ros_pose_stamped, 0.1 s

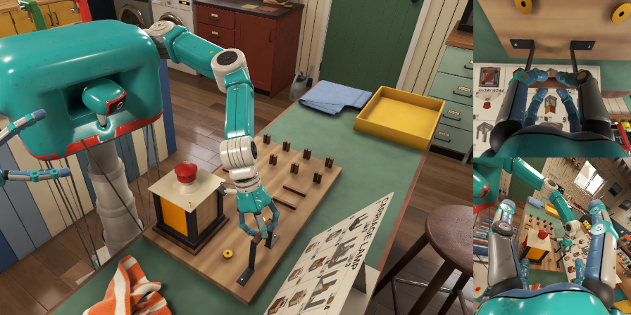R 416 -215 1273, -4 100 -7, 97 2 -26, 126, tips 0 -73 123, 72 0 123, 0 72 123, -72 0 123. L 653 127 991, 35 7 -93, -81 52 -27, 21, tips 0 16 122, 16 0 122, 0 -18 122, -19 0 122. Camera 1014 -299 1628, -59 54 -60, 67 74 2
right_pose: {position: {x: 0.4164, y: -0.2151, z: 1.2733}, orientation: {x: -0.572, y: -0.456, z: -0.403, w: 0.550}}
right_gripper: {position: 0.1261}
right_thumb: {thumb_x: 0.0000, thumb_y: -0.0726, thumb_z: 0.1232}
right_index: {index_x: 0.0724, index_y: 0.0000, index_z: 0.1233}
right_middle: {middle_x: 0.0000, middle_y: 0.0724, middle_z: 0.1233}
right_ring: {ring_x: -0.0724, ring_y: 0.0000, ring_z: 0.1233}
left_pose: {position: {x: 0.6532, y: 0.1268, z: 0.9910}, orientation: {x: -0.486, y: 0.855, z: -0.059, w: 0.174}}
left_gripper: {position: 0.0205}
left_thumb: {thumb_x: 0.0000, thumb_y: 0.0158, thumb_z: 0.1217}
left_index: {index_x: 0.0164, index_y: 0.0000, index_z: 0.1222}
left_middle: {middle_x: 0.0000, middle_y: -0.0181, middle_z: 0.1221}
left_ring: {ring_x: -0.0186, ring_y: 0.0000, ring_z: 0.1220}

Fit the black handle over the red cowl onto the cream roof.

right_pose: {position: {x: 0.4163, y: -0.2151, z: 1.2733}, orientation: {x: -0.572, y: -0.456, z: -0.404, w: 0.550}}
left_pose: {position: {x: 0.6528, y: 0.1270, z: 0.9934}, orientation: {x: -0.486, y: 0.854, z: -0.060, w: 0.174}}
left_gripper: {position: 0.0055}
left_thumb: {thumb_x: 0.0000, thumb_y: -0.0030, thumb_z: 0.1107}
left_index: {index_x: -0.0126, index_y: 0.0000, index_z: 0.1028}
left_middle: {middle_x: 0.0000, middle_y: 0.0100, middle_z: 0.1037}
left_ring: {ring_x: 0.0100, ring_y: 0.0000, ring_z: 0.1040}
